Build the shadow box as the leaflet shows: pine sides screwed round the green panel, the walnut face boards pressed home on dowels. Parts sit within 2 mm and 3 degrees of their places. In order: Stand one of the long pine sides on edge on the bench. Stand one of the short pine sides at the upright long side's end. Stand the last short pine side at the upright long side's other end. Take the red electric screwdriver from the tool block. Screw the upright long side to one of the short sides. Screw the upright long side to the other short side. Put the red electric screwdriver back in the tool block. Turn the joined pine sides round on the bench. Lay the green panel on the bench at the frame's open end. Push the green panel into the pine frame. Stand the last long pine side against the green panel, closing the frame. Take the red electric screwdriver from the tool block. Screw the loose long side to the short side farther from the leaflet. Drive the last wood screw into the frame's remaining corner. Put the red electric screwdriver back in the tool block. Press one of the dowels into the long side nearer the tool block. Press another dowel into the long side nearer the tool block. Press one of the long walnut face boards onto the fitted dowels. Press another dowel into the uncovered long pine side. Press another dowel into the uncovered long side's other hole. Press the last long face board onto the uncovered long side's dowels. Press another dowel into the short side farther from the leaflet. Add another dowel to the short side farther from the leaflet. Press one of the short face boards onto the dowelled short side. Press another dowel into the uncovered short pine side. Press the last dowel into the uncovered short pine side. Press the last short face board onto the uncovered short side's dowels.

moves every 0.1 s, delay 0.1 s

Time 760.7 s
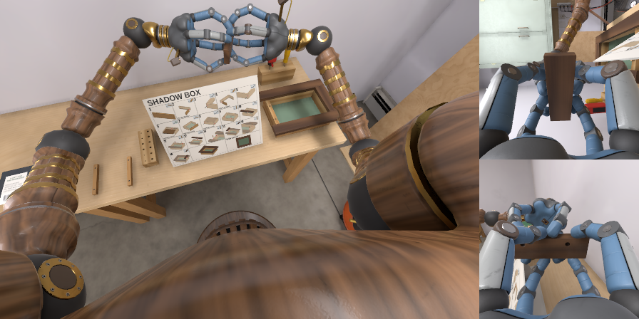C565 R495593407400500509506571570064t500457678i543498677m498540678r458502678e610640319 L490593398600507493491572432065t500546678i540498678m503461678r456503678e377612310

Li485505494m496517493r516495494
hold
Li485506495r515494495
Rt499506498i493504498m504493498r509496497
Rt500499500i499500500m500499500r501500500 Li485507495m495517494r515493495
Ri501500500m500501500r499500500
Rt500499500i502501500m501502500r499499500 Li485508494r515492495
Rt500498500i502501500m501502500r498499500
Rt500497500i503501500m501503500r498499500
Rt500492500i509502500m502510500r491498500 Li485509494m494517493r515491495
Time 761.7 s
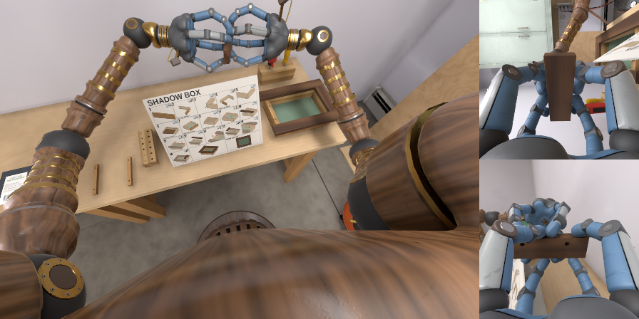C565 R495593407400500509506571570070t500454678i546497678m497543678r455503678e610639319 L490593398600507493491572432065t500546678i539498678m503462678r456503678e377612310

Rt500492500i509502501r491498500
Rt500496500i505502501m502507500r494498500
Li485510494m493517493r515490495
R502499498
